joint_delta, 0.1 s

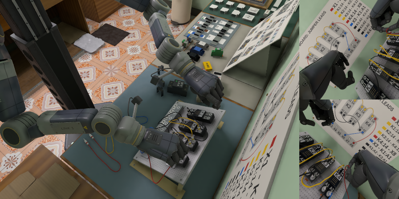R joints 30 39 -57 82 13 -39 18, 669 -104 151, 49 10 -87, 83 26 50, 0, tips 18 39 106, 19 50 108, 6 45 63, -10 43 56, -22 42 51. L joints 34 55 -81 83 -3 -37 44, 681 90 186, 63 3 -78, -72 40 -57, 9, tips 18 -30 106, 18 -64 107, 6 -43 74, -10 -40 66, -21 -39 59. Torso joints 613. Base. Camera 746 -315 734, -37 46 -80, 82 58 -5

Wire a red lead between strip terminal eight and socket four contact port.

R499501500498500501500501t501509495i502491494m500499501r500500500l501499501 L500500500500500500500501t500499500i500499501m500500500r500500500l500499499 B500500500
